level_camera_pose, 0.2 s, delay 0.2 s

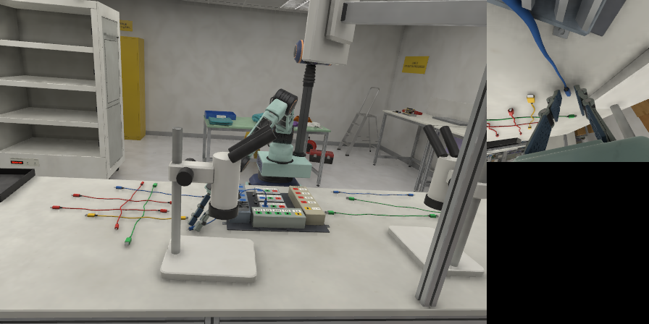R -129 581 1023, -50 78 -37, 61 1 -80, 33. Base. Camera 606, 2 31 95, 100 -8 0
R468645506450578463561501420033 B500500500

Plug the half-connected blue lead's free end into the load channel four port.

R468645506450579464561502420001
